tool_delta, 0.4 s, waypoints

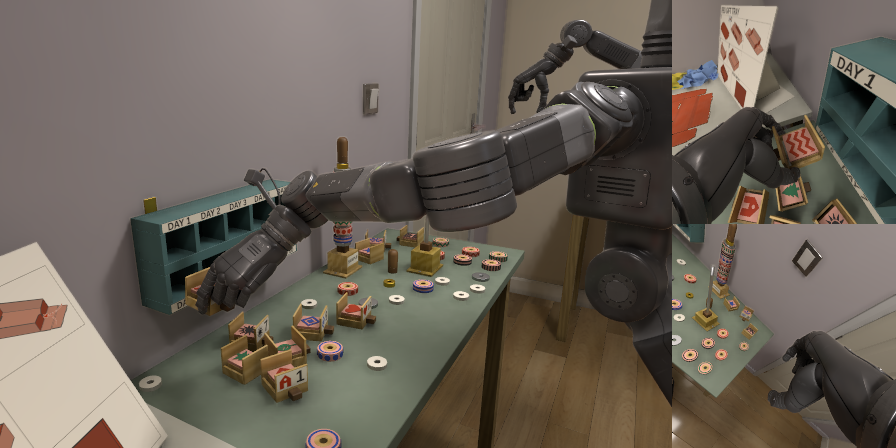R 532 95 1409, 0 100 0, -94 0 34, 35, tips 15 13 124, 15 81 126, 6 43 74, -10 40 66, -22 39 59. L -193 347 729, -43 86 27, 54 0 84, 35, tips 15 -12 125, 15 -79 125, 6 -45 62, -10 -43 56, -22 -42 51. Base. Camera 499, 0 29 96, 100 1 0

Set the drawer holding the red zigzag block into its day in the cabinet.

R499501500500500500501t499500500i500500500m500501499r500500500l500500500 L517501509501500497485t503475496i502524495m500500500r500500500l500500500 B500500500
